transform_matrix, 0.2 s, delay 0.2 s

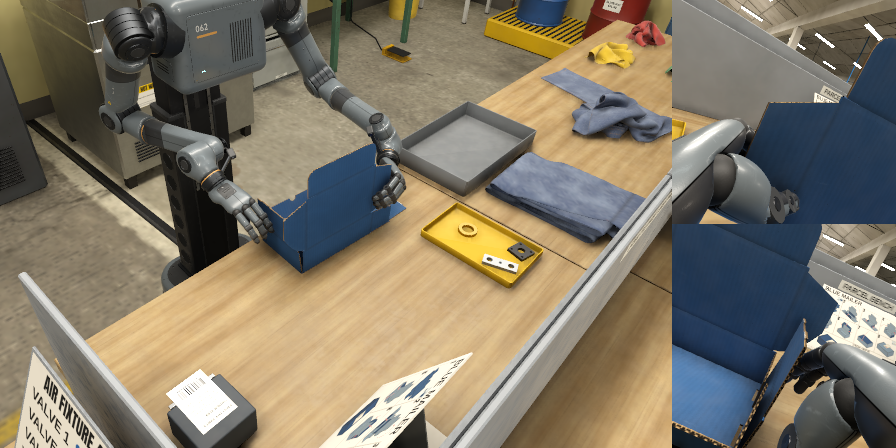R 440 -169 898, 33 25 -91, 94 -9 32, 90, tips 17 -6 124, 28 100 124, 6 100 124, -17 100 121. L 591 104 942, 12 -91 -39, -97 -3 -24, 0, tips 18 -41 123, 24 -55 124, 6 -52 125, -13 -49 121. Base. Camera 1296 -775 1804, -52 55 -65, 69 72 5
right matrix: -0.001 0.943 0.334 0.440 0.964 -0.087 0.250 -0.169 0.265 0.322 -0.909 0.898; gripper: 0.090; thumb: 0.017 -0.006 0.124; index: 0.028 0.100 0.124; middle: 0.006 0.100 0.124; ring: -0.017 0.100 0.121
left matrix: -0.203 -0.971 0.124 0.591 -0.404 -0.032 -0.914 0.104 0.892 -0.235 -0.386 0.942; gripper: 0.000; thumb: 0.018 -0.041 0.123; index: 0.024 -0.055 0.124; middle: 0.006 -0.052 0.125; ring: -0.013 -0.049 0.121
base: 0.000 0.000 0.000

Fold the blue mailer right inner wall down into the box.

right matrix: -0.004 0.943 0.332 0.443 0.965 -0.084 0.250 -0.168 0.264 0.321 -0.909 0.896; thumb: 0.017 -0.007 0.124; index: 0.029 0.101 0.124
left matrix: -0.189 -0.975 0.113 0.591 -0.412 -0.026 -0.911 0.102 0.891 -0.219 -0.398 0.931; thumb: 0.018 -0.066 0.112; index: 0.023 -0.039 0.117; middle: 0.006 -0.043 0.120; ring: -0.013 -0.044 0.119
